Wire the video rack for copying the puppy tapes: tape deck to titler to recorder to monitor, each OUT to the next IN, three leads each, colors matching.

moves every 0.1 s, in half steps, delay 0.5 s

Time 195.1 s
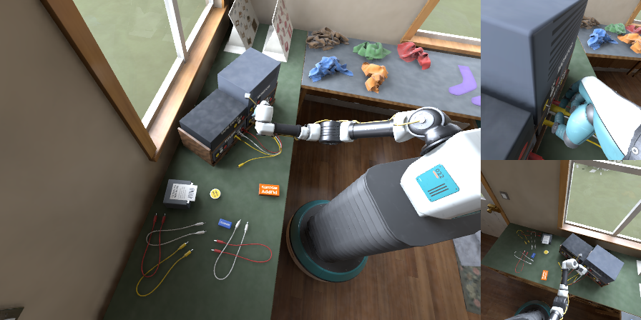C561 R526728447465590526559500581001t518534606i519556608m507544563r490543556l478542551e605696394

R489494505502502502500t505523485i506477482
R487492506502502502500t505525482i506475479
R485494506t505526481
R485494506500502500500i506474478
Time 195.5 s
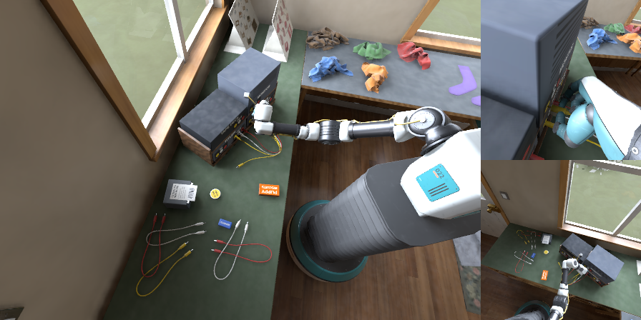C561 R525727448466590526560500580000t517536606i519557608m507545564r490543557l479541552e603694393

R485492506i507474478
hold
hold
hold
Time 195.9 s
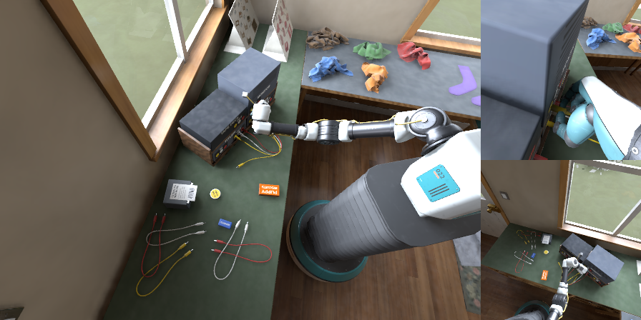C561 R524727449466590527562500579000t517536606i518557608m507545563r490543556l478542551e601693392

R493492505502496502500
R498494502500494502500
R504494501500492502500
R508494497500494500500
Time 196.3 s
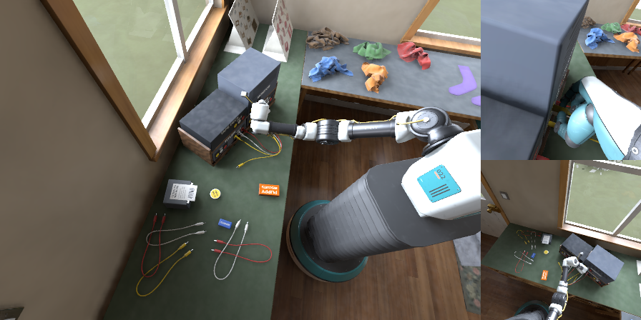C561 R523727449467590527563500578000t515537605i518558608m507545563r490543556l478542551e599691391

R508494497
R507494497500498500500
Rt504522484i505477482m500500499r500501499
Rt504519488i505480486m500500498r500501498l500501499
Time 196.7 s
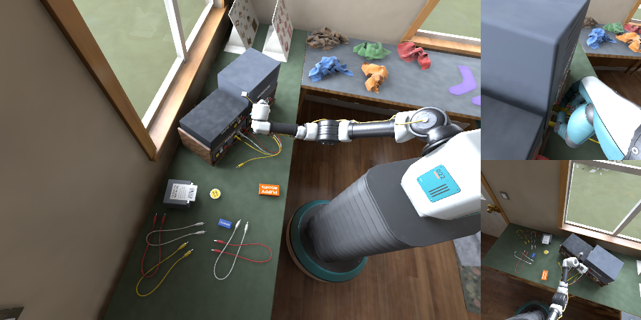C561 R523727449466590526561500579000t515537605i518558608m507545563r490543556l478542551e600692391

Rt503515491i504484490
Rt501508496i502491496r500500499
Rt499500500i500499500m500500501r500499501l500499501
Rt500498500i500502500
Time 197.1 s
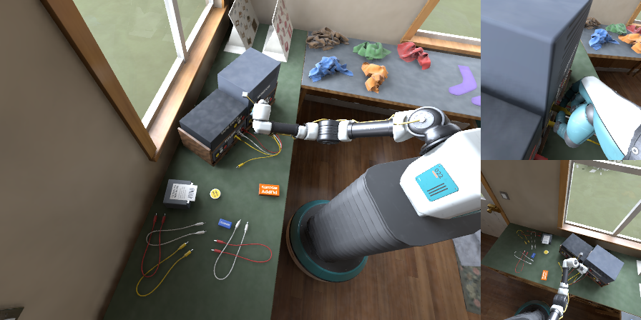C561 R523728449465590526559500581000t517537606i518557608m507545563r490543556l478542551e602694393

Rt500496500i499504499r500500501
Rt500492500i499509499m500499504r500499502l501499502
Rt500492500m500498507r500498506l501498503
Rt500496500i499504500m500498507r500499505l501498506
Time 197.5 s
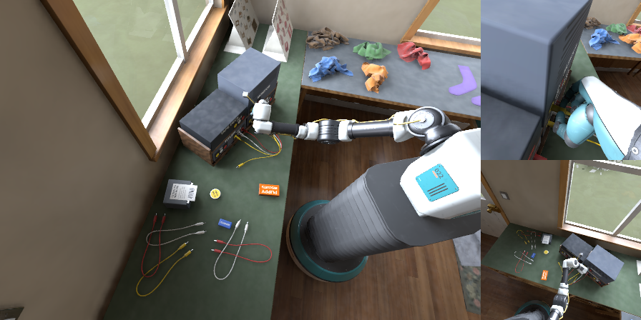C561 R524727449465590526559500581000t517536606i519557609m507545561r490543555l478543550e603694393

Rm500499507r500499503l500499503
Ri500499500m500500505r500500502l500500502
Rr500500502l500500502
R502494498t500501500r500500502
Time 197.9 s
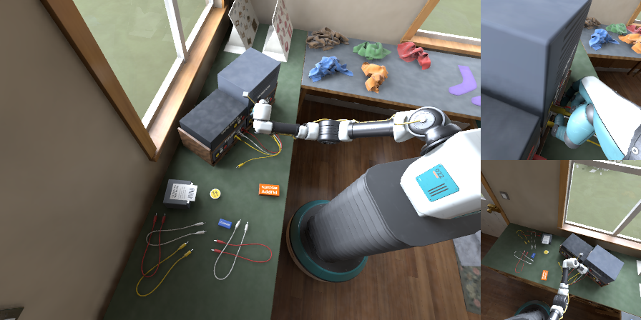C561 R524727449465590526559500581009t517530606i518564608m507545564r490542557l478541552e603694393

R504492499m500500501r500500502
R506486497r500500502l501500502
R511476493r500500502
R521458481500498500500
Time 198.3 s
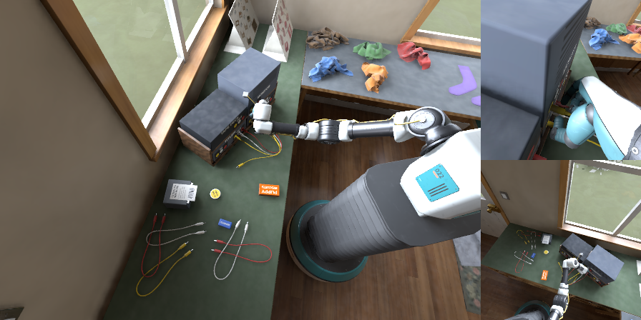C561 R524727449465590526559500581012t517528606i517566608m507543573r490541562l478540556e603694393

R536440461500492500500r500499501
R538440445500482500500
R521464440498470500500
R498492443498462500500
R481510447498458500500
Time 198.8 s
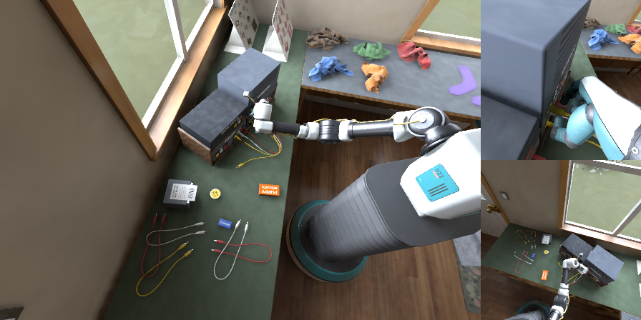C561 R525726449465590526559500581011t517528606i517566608m507543574r490541565l479539559e603694394

R475518446500458502500
R475520448500458502500
R477520446499456504500
R479520447499456504500
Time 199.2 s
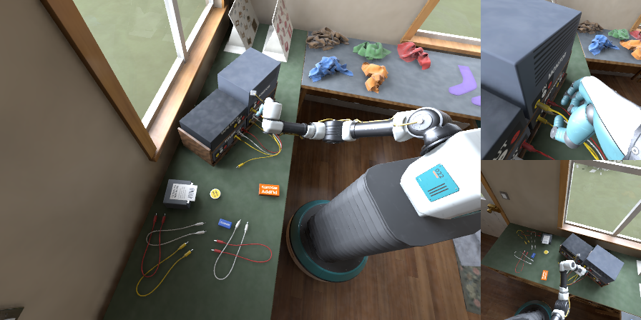C561 R530716439462590520548501588011t517529606i517566608m507543574r490540566l479540559e612700397

R482522445501458504500
R483528445501458506500
R487532448501458506500
R491538452499458504500
